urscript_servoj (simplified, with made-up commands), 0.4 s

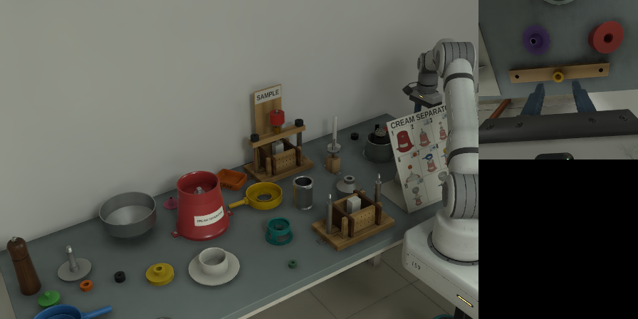R joints 129 51 68 0 62 -127, -369 -520 83, 0 1 -100, -4 -100 -1, 45. Torso joints 420. Base. Camera 1116 695 1065, -43 -74 -52, -84 53 -6
servoj([2.2592, 0.8880, 1.1895, -0.0041, 1.0739, -2.2194])
rq_move(150)
set_torso([0.420])
set_base([0.000, 0.000, 0.0000])

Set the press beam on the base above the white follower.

servoj([2.2602, 0.9151, 1.1852, -0.0025, 1.0483, -2.2138])
